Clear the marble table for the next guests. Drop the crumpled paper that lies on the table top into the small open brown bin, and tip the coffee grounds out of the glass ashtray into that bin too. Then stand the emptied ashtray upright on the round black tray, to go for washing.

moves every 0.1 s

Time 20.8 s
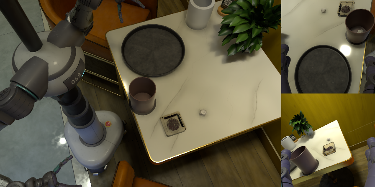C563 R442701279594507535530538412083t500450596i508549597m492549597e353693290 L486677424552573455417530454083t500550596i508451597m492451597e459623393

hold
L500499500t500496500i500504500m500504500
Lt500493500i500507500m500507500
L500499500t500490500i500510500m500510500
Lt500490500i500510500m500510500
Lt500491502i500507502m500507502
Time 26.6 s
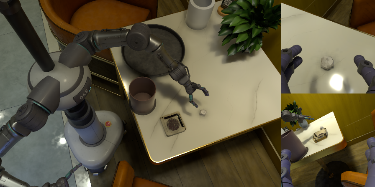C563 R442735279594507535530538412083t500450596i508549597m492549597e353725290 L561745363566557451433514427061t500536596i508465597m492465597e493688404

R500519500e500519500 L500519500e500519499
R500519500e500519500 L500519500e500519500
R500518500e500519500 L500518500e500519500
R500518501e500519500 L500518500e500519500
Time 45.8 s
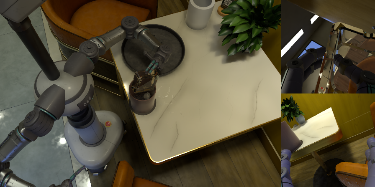C563 R442749279594507535530538412083t500450596i508549597m492549597e353740290 L502708376457463417455588483007t500511594i508494597m492491596e481726452

L504496494513491507500
L505497495513490508500
L505497497512490509500
L505497499512490508500
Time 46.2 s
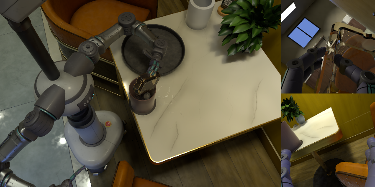C563 R442749279594507535530538412083t500450596i508549597m492549597e353740290 L504707374474477406446584494007t500511595i508494597m492492596e478723455

L507497502511489508500
L508497505511489509500
L509497508511489510500
L509497511510488510500
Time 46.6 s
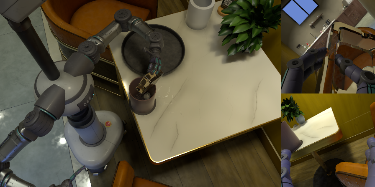C563 R442749279594507535530538412083t500450596i508549597m492549597e353740290 L508706376493492401436577498007t500512595i508495596m492492596e474721458

L510497515509488510500t500472482i500526479
L511498518508488511500
L511499521508487511500
L511500525508487511500
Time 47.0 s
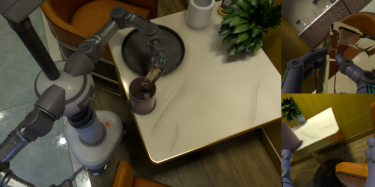C563 R442749279594507535530538412083t500450596i508549597m492549597e353740290 L513706384512506401426567495007t500512596i508496596m492492595e469721462

L510501529507487512500
L510502531506487512500t500470480i500524481m500524483
L509503533505487512500
L507504534504487512500
